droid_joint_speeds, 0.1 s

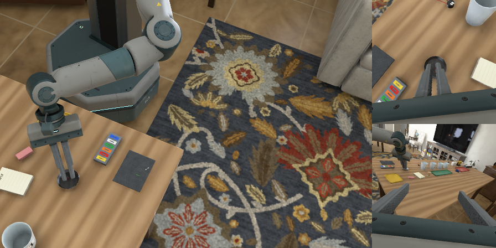R joints 32 26 -19 122 -119 62 -16, 645 -62 225, 56 78 -26, 83 -55 13, 128. L joints 62 49 -63 82 -139 87 -99, 740 509 27, 31 39 -87, 79 -61 1, 10. Torso joints 647. Camera 1008 937 1070, -48 -20 -85, -52 85 10

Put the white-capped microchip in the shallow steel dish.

[0.00, 0.00, 0.00, 0.00, 0.00, 0.00, 0.00, 0.00, -0.08, 0.21, 0.40, -0.02, 0.40, 0.18, 0.79, 0.92, 0.000]
